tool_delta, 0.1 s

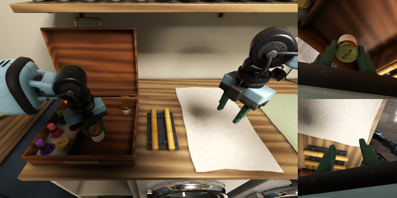R 259 307 274, 0 100 0, 43 0 -90, 50. L -193 392 263, 0 100 0, 82 0 57, 43. Base. Head 0 42. Camera 503, 0 67 74, 100 0 0

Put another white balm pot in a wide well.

R500500500 L547478500499501486491 B500500500 E500500
